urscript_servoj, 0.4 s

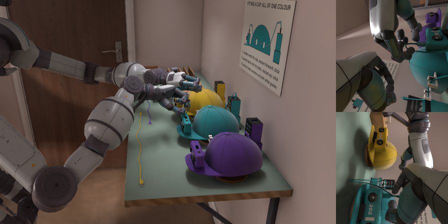R joints 73 23 -49 110 -1 -62 -13, 850 5 133, 81 -32 -49, 48 85 23, 8, tips 24 38 134, 26 79 135, 9 54 93. L joints 82 44 -55 96 68 -2 -54, 927 100 182, 93 -21 -30, 0 82 -58, 0, tips 23 -50 133, 28 -66 135, 9 -55 86. Torso joints 403. Base. Camera 669 -1065 573, 9 92 -39, 100 -9 0
servoj([1.2807, 0.3983, -0.8503, 1.9198, -0.0130, -1.0774, -0.2282]) # right
rq_move(237) # right
set_thumb([0.024, 0.038, 0.134]) # right
set_index([0.026, 0.079, 0.135]) # right
set_middle([0.009, 0.054, 0.093]) # right
servoj([1.4231, 0.7637, -0.9630, 1.6690, 1.1881, -0.0319, -0.9419]) # left
rq_move(255) # left
set_thumb([0.023, -0.050, 0.133]) # left
set_index([0.028, -0.066, 0.135]) # left
set_middle([0.009, -0.055, 0.086]) # left
set_torso([0.403])
set_base([0.000, 0.000, 0.0000])

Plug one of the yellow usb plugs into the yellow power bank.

servoj([1.2752, 0.3900, -0.8555, 1.9769, -0.0249, -1.1374, -0.2257]) # right
set_middle([0.009, 0.055, 0.093]) # right
servoj([1.2821, 0.5978, -0.5977, 1.7549, 0.9109, -0.3888, -0.6947]) # left
rq_move(228) # left
set_thumb([0.023, -0.035, 0.133]) # left
set_index([0.027, -0.081, 0.135]) # left
set_middle([0.009, -0.055, 0.092]) # left
set_base([0.000, 0.000, -0.0001])
